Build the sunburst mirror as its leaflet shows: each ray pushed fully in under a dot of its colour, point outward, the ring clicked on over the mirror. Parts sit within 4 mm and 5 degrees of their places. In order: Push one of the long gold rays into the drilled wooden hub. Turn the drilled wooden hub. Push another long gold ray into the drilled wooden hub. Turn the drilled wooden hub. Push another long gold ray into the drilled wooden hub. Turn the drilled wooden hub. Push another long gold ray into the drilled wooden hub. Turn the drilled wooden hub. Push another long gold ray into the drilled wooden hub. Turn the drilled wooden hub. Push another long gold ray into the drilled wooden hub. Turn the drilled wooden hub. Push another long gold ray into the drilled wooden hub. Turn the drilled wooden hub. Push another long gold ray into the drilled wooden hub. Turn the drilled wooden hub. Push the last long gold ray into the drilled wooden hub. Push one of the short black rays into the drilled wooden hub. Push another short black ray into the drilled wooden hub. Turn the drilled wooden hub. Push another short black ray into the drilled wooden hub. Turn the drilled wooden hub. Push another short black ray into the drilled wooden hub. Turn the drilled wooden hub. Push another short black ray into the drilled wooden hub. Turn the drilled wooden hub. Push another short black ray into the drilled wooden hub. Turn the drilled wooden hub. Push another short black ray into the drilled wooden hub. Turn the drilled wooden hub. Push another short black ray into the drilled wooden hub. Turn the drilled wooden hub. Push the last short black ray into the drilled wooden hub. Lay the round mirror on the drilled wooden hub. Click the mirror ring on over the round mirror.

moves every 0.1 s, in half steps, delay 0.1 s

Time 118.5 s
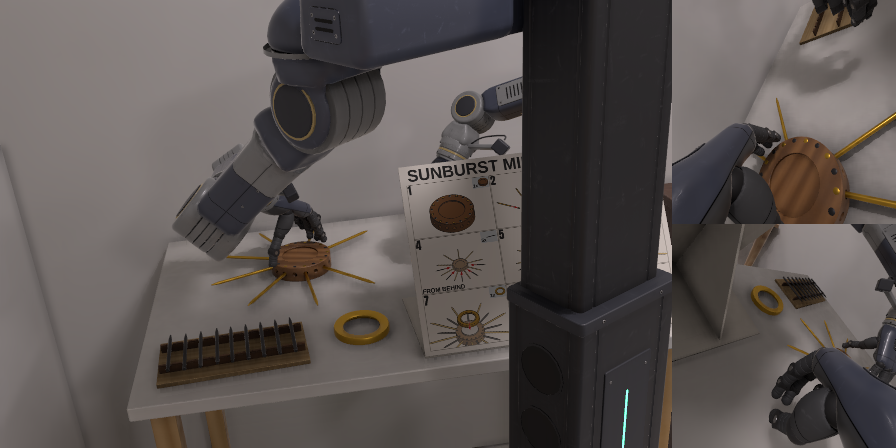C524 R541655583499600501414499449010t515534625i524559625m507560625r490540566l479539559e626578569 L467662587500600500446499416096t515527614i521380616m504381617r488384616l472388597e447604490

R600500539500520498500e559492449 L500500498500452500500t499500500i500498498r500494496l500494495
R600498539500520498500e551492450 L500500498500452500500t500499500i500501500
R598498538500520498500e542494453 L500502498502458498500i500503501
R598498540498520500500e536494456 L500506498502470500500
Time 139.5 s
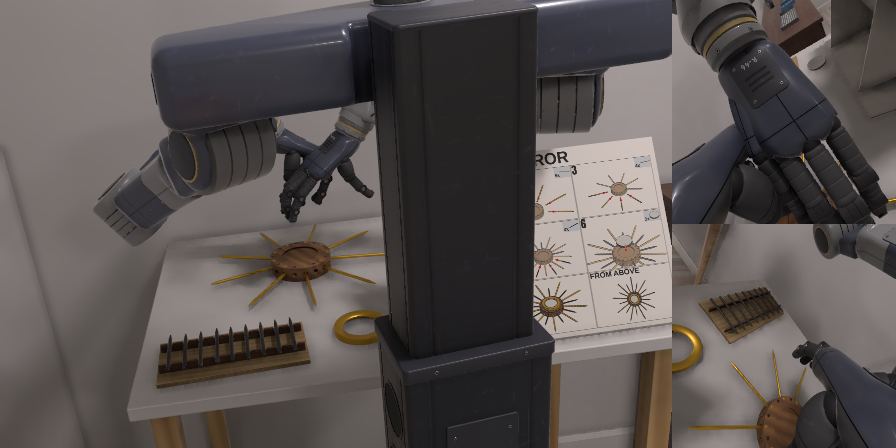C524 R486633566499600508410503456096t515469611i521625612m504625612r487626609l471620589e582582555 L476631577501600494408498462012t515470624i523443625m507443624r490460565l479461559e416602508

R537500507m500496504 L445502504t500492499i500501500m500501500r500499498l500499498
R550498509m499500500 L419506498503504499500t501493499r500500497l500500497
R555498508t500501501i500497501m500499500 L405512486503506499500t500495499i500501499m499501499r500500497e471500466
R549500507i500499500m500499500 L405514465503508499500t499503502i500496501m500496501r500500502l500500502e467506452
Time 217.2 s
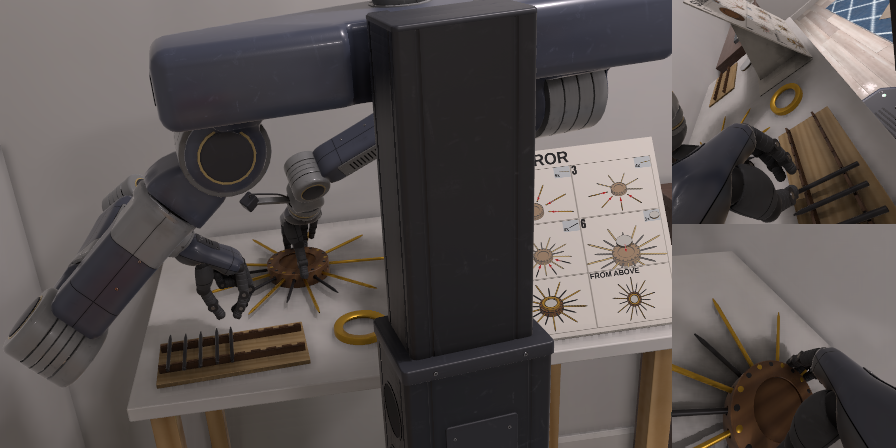C524 R466664580500600500475500597096t515480620i521612622m504611623r487606621l472603603e544577556 L442654516500600501402500480010t515465624i524440626m506440625r490460566l479461560e407614439

Rt501512502i499489503m500496500 L506506473
hold
Rt500514504i499486506m500492503r500496501l500498502
Ri500485506m500491503
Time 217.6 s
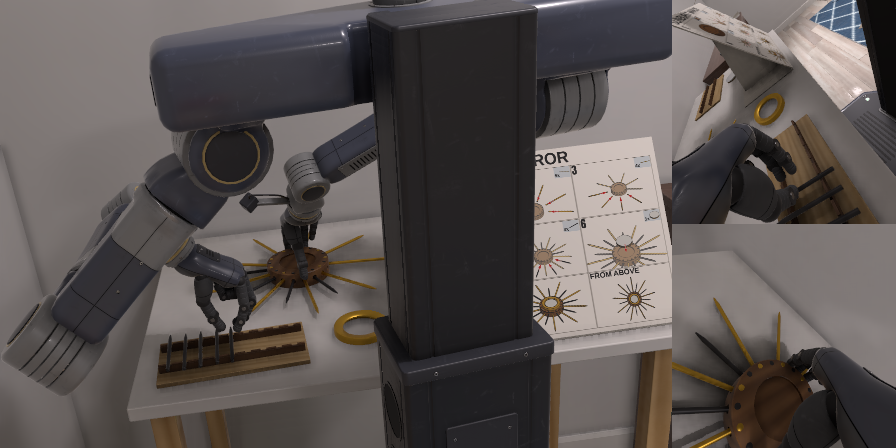C524 R466664580500600500475500597096t516483620i521612621m504612622r487606621l472603602e544577556 L442656512500600500401500484010t515465624i524440626m506440625r490460566l479461560e408614436

Rt499512503r501495501
Rt499513503
L501500498
hold
L500500500
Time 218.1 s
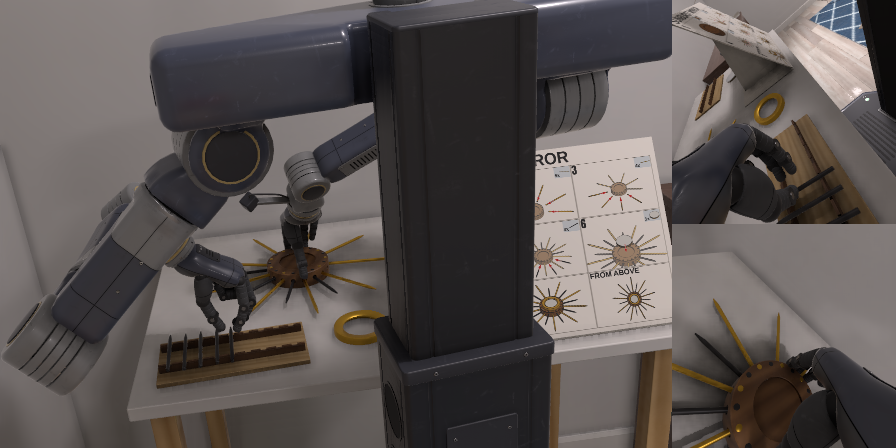C524 R466663580499600500475500597096t516482620i521611622m504610624r487605621l472601604e544577556 L442656512500600500401500483010t515465624i524440626m506440625r490460566l479461560e408614436

hold
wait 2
L502516501
L501532503501502503500
L502532501
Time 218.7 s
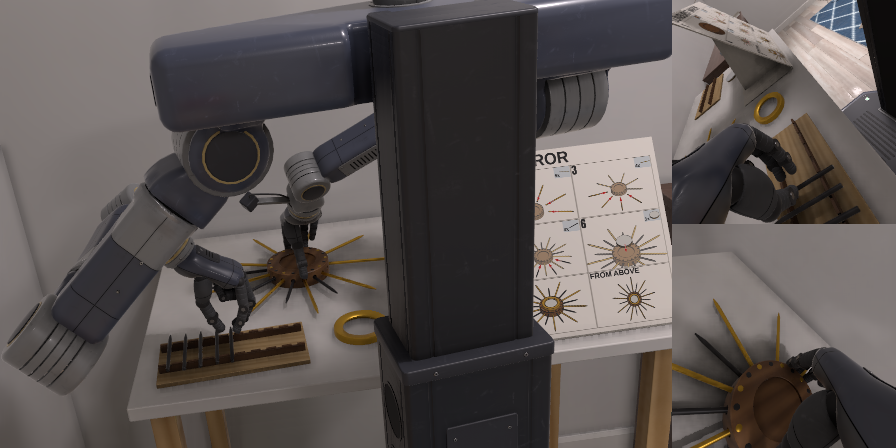C524 R466663580499600500475500597096t516482620i521611622m504610624r487605621l472601604e544577556 L442659512500600500401500484010t515465624i524440626m506440625r490460566l479461560e409615436

L502526501
Rt498514503i500487505m500493502 L503518499500500500500
L503510499
L501504498
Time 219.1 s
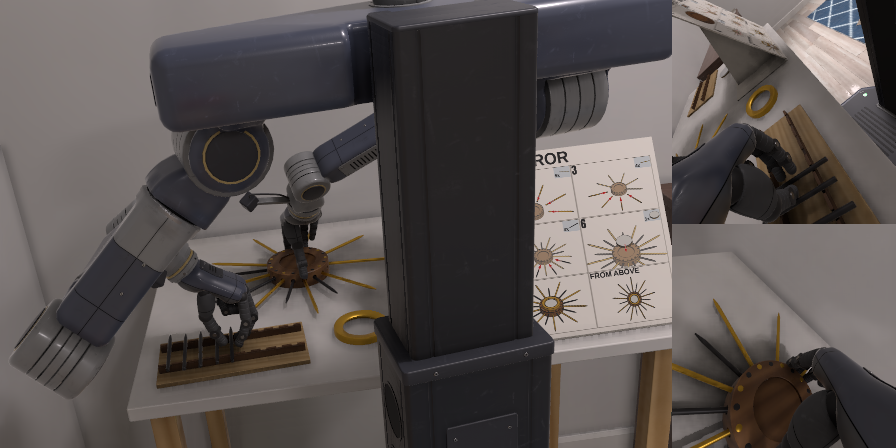C524 R466663580499600500475500597096t516482620i521611622m504611624r487605621l472601604e544577556 L442664512500600500401499484010t515465624i524440626m506440625r490460566l479461560e410616437

hold
hold
Lt500497500i500505500m500504500
Lt500496500i500506500
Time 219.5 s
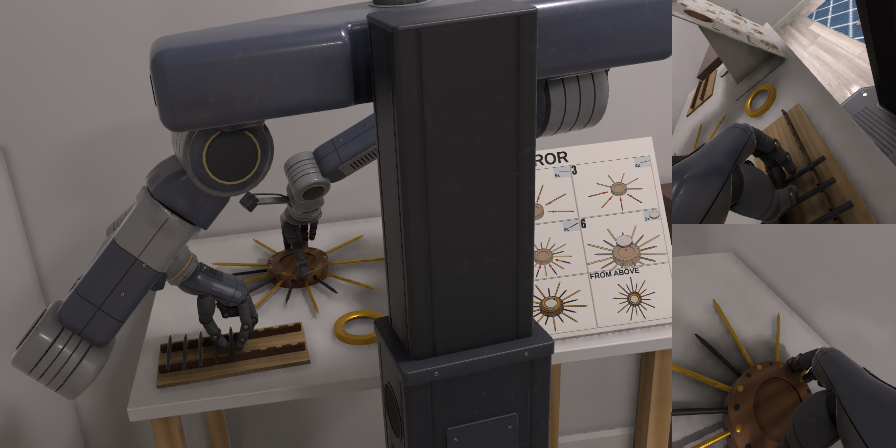C524 R466663580499600500475499597096t516482620i521611622m504610624r487605621l472601604e544577556 L442664512499600500401500484010t515465624i524440626m506440625r490460566l479461560e410616436

Li500506499m500505500
Lt500496500i500506499m500505500
Lt500501500i499502499m500505500
Lt500496499i499503499m500501499l500500499
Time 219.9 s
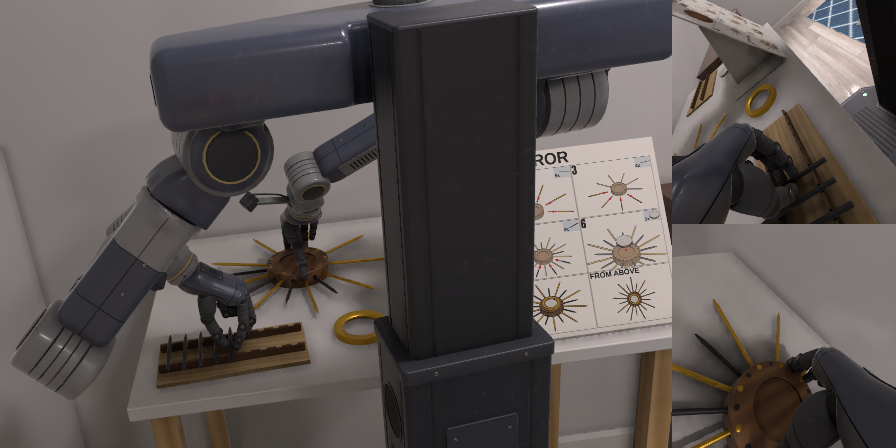C524 R466663580499600500475499597096t516482620i521611622m504610624r487605621l472601604e544577556 L442664512500600500401500484003t515463625i525445626m506445626r490460566l479461560e410616436

Lt501491497i498504498m500502498r500500498l500500498
Lt502485495i498506498m500503497r500500497l501500497
Rt497514503m500494501r501496501 Lm500505497
L502498501i499507498r500500497l501499497
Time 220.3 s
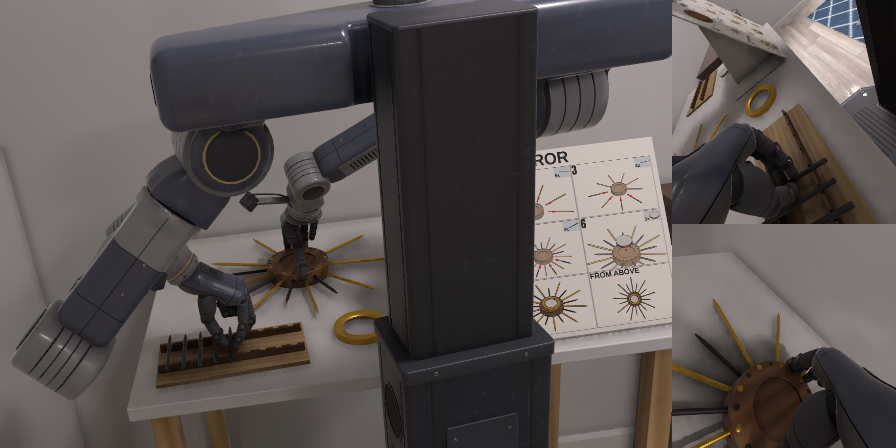C524 R466663580499600500475499597096t516482620i521611622m504611624r487605621l472601604e544577556 L442664512499600500401500484001t515462624i523446626m507445625r490460563l479461557e410616436

R503502499498494499500 L503492499t501488496m499506497r500500497
R503502499498488499500 L502482501l500500498
R504502497500482500500 L498466512500496500500r500500497l500500498
R502504497500478500500 L494456527499490502500
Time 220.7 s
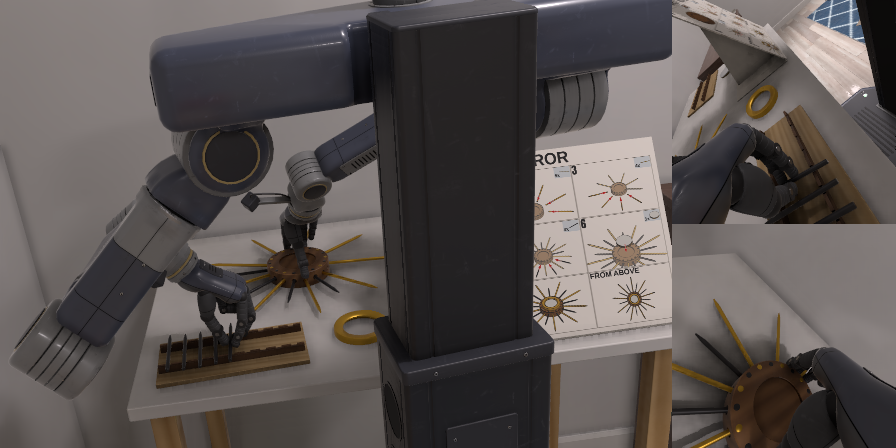C524 R466663580499600500470499595096t515482620i521611622m504611624r487605622l472601604e546577556 L442661513500600500401500484001t515462624i524446626m506445625r491460561l479460555e409615438

R501502498498474499500 L492464539500480504500r500499497l500499498
R503502499498470499500e516490504 L493478546499470506500e488496525
R503502499500468500500 L491490550499464506500e491500525
R503502499500468500500 L491496550499464506500r499499499l500499498
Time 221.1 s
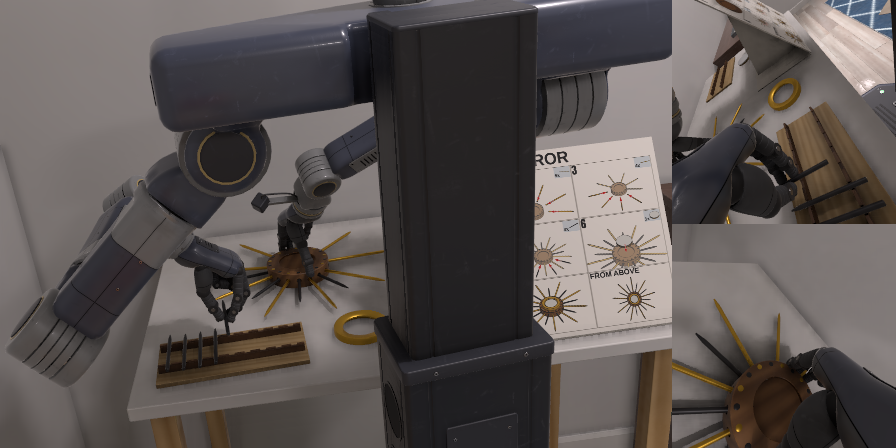C524 R466663581499600501449499586096t516482620i521611622m504611624r487605622l472601604e550575557 L439655524496600498407496464001t515462624i524446626m506445625r491459558l479460553e406615444

R504502497498468499500 L491498550499464506500
R504502497498468499500 L490500551497466505500
R503502499500468500500e505488503 L490500551497466505500r500499499l500499499
R503502499500470500500 L490500551497464505500
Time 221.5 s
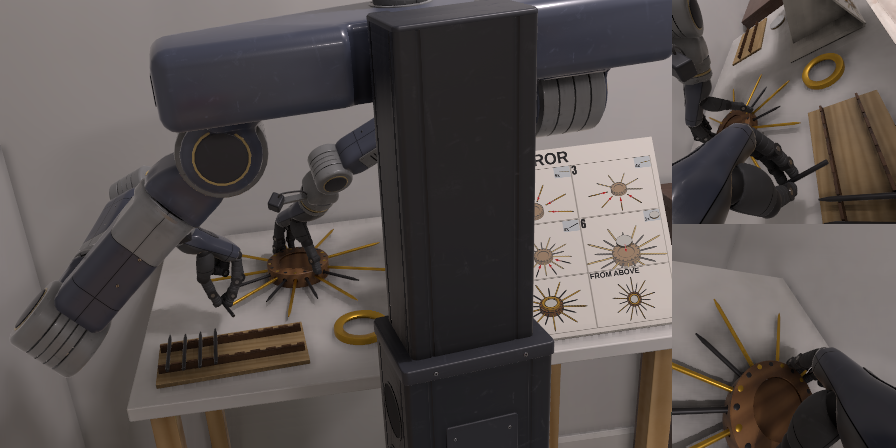C524 R466663581499600500431499572096t516482620i521611622m504611624r487605622l472601604e553573558 L437655535493600494420491441001t515462624i524446626m506445625r490458557l478459551e405616451

R501502498500474500500 L488502550497464505500
R503502499500476500500i500488504m501495500r501495501 L490502551497466505500
R504502497501480498500 L491500550496466507500
R505502498501486498500 L488500550497464505500e494490544
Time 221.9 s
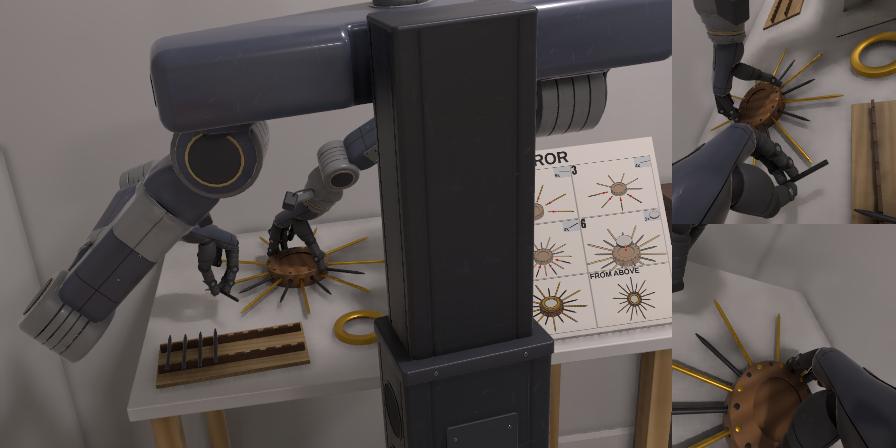C524 R466663581499600500420499559096t516482620i521611622m504611624r487605622l472601604e554571558 L434655546491599488439486422001t515462624i524446626m506445625r490458556l478458551e404616460

L488500550495464504500
R504504497498496499500 L488500550495466504500
L490502551495466504500
R504502497 L490502551495464504500
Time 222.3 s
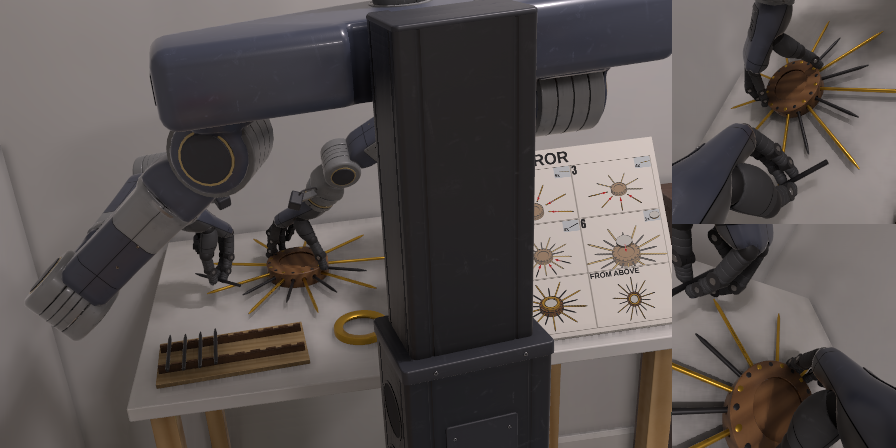C524 R466663581499600500418500557096t516482620i521611622m505610623r487604622l472601604e554571558 L431656556493598483459481411001t515462624i524446626m506445625r490458556l478458551e404614470

L490502551496464503500
L492502551496466503500
L495506550495466502500
L501512548495466502500
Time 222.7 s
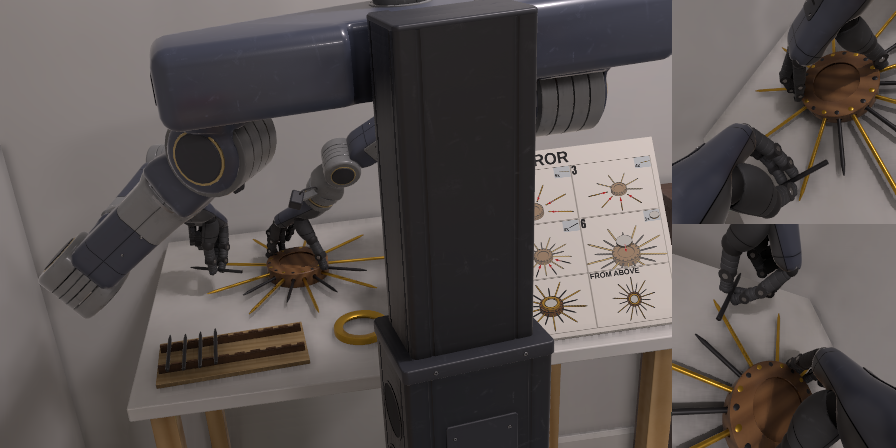C524 R466663581499600500418500557096t516482620i521611622m505611623r487604622l472601604e554571558 L429657568496597477485477404001t515462624i524446626m506445625r490458556l478458551e405612482

L510518544495466502500e515488554
L520522538495470502500e518490549
L527524526497482501500e519500536
L526522515e516506520
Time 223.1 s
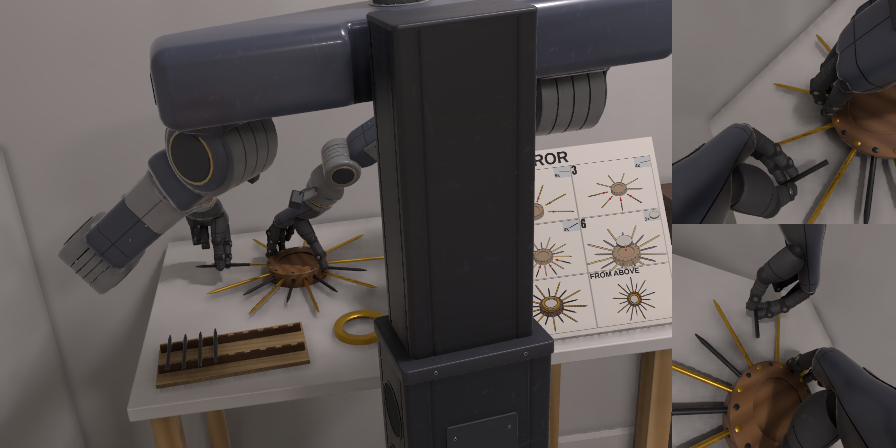C524 R466663581499600500418500557096t516482620i521611622m505610623r487604622l472601604e554571558 L432661577502596472508472404001t515462624i524446626m506445625r490458556l478458551e409610492

L517514503
L507504499
hold
hold
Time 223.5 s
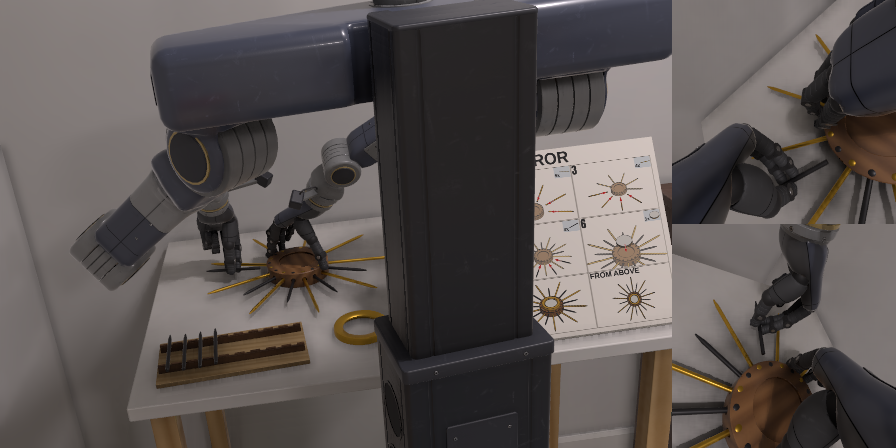C524 R466663581499600500417500556096t516482620i521611622m505611623r487604622l472601604e554571558 L434664578502596472509472404001t515462624i524446626m506445625r490458556l478458551e410611493

L501498498503500499500
L504502497512498500500
R504504497501500498500 L505504498521496500500
L505506496525494500500
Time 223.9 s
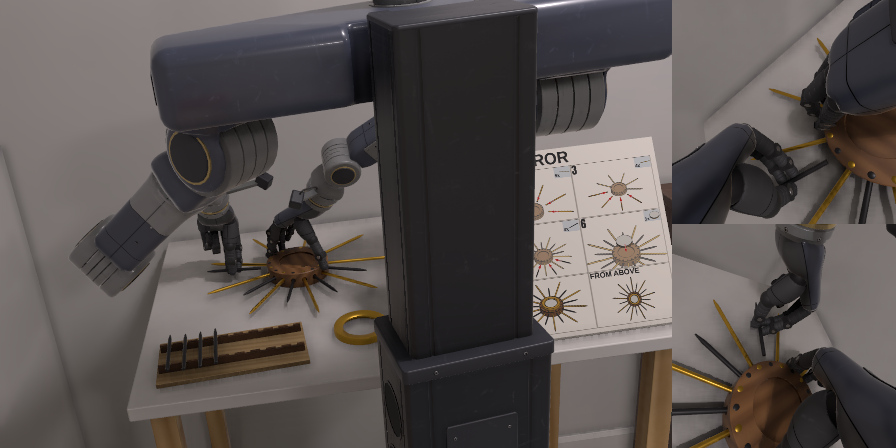C524 R466663581499600500418499557096t516482620i521611622m505610623r487604622l472601604e554571558 L435664579503598480510480403001t515462624i524446626m506445625r490458556l478458551e410614489

L506506494527494501500
Rt496515503i500490504r501494502 L508506493525494500500
L508502493521496500500
L510500494513498501500
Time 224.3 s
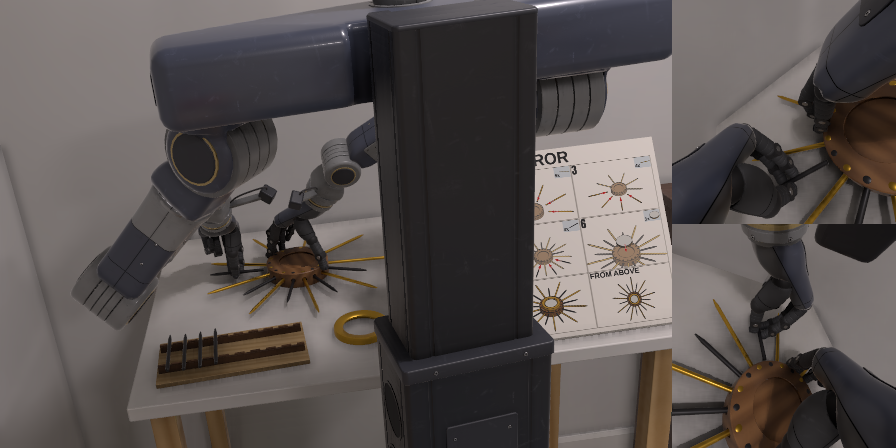C524 R466663581499600500418500557096t515482620i521611622m505611623r487605622l472601604e554571558 L436666578503600498514498401001t515462624i524446626m506445625r490458556l478458551e413621478

Rr501496501 L513500498
L513500501
L512500500e498494508
L512500500
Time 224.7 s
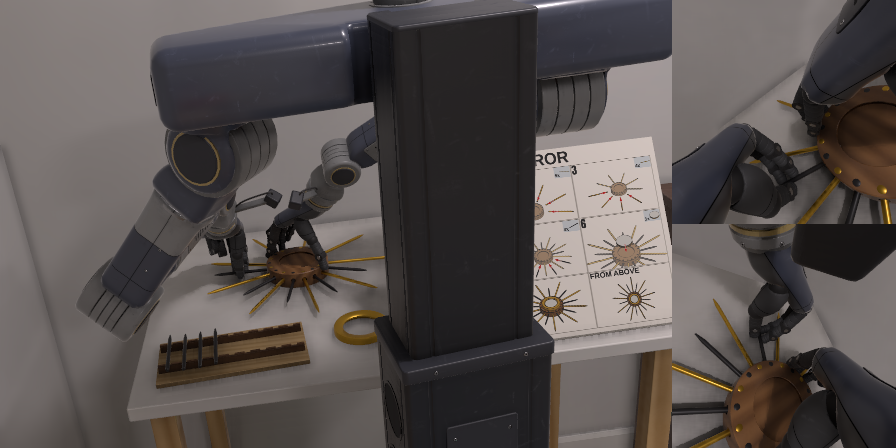C524 R466663581500600500418500557096t515483621i521611622m505611623r487605622l472601604e554571558 L438666578503600501514500401001t515462624i524446626m506445625r490458556l478458551e414622478

L514498499
L514498499
L513498501
L512500500
